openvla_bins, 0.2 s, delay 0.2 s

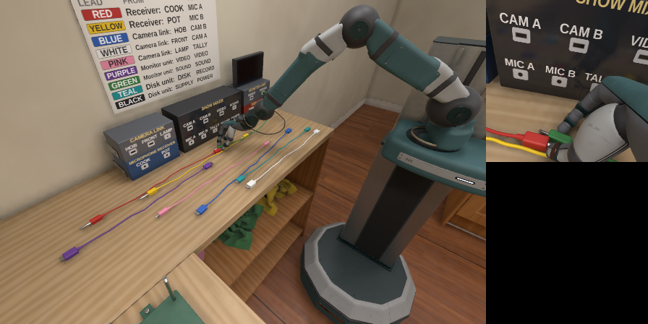R -89 -69 937, -43 86 28, -58 -50 64, 8, tips 16 29 125, 16 60 126, 6 44 71. Base. Camera 540, 0 -79 -62

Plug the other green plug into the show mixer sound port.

129 128 129 120 128 147 0 128 128 128 128 128 128 128 128 128 128 128 128
